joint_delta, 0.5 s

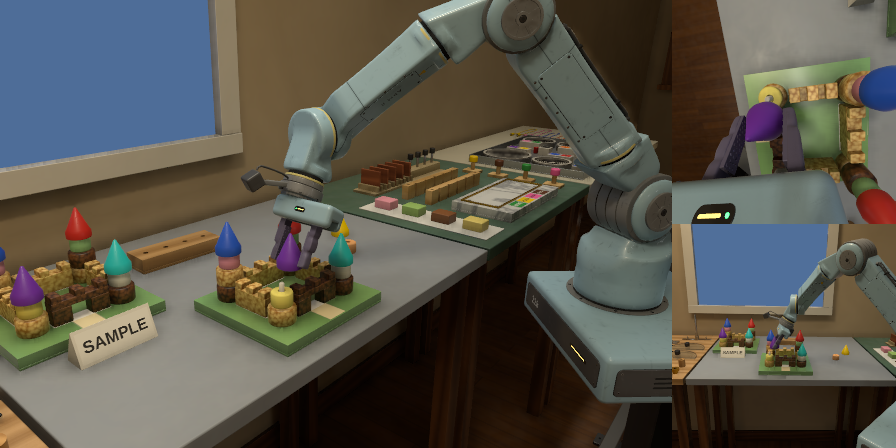R joints -16 38 -19 95 43 48 76, 659 104 120, 31 39 -87, 79 -61 1, 41. Torso joints 508. Camera 609 892 439, -4 -94 -33, -100 4 1

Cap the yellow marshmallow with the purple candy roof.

R490529506477515485511496
